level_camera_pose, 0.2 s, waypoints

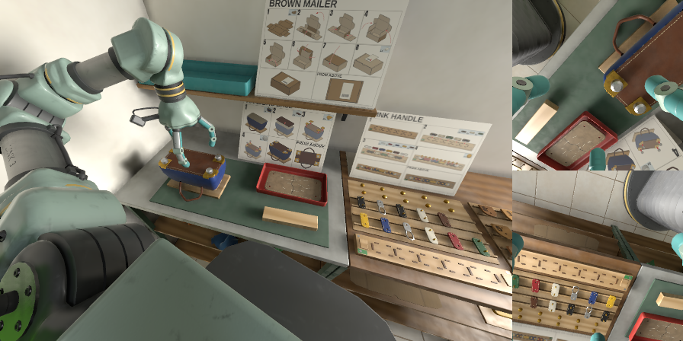R 456 291 7, 0 100 0, -86 0 51, 142, tips 0 -82 147, 71 41 146, -71 41 146. L -187 313 386, 0 100 0, -86 0 52, 100, tips 0 58 147, 50 -29 147, -50 -29 146. Base. Camera 1408, 0 72 69, 100 0 0
R614573252500600500414500551142t500500500i500500500m500500500 L453578346500600500414500552100t500500500i500500500m500500500 B500500500

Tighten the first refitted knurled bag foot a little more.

done
